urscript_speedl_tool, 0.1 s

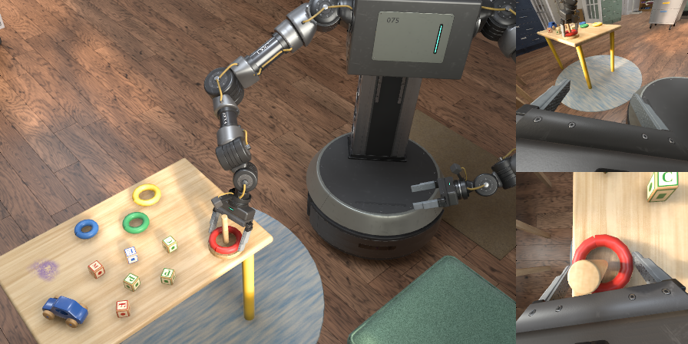R -100 1405 1163, -28 89 -36, -79 0 62, 104. L 496 1389 1315, -94 33 7, 18 31 93, 110. Camera 1896, 0 70 72, 100 0 0

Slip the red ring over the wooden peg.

speedl(in_tool([0.000, 0.000, 0.000, 0.00, 0.00, 0.00]), a=5) # right
rq_move(0) # right
speedl(in_tool([0.000, 0.000, 0.000, 0.00, 0.00, 0.00]), a=5) # left
rq_move(0) # left
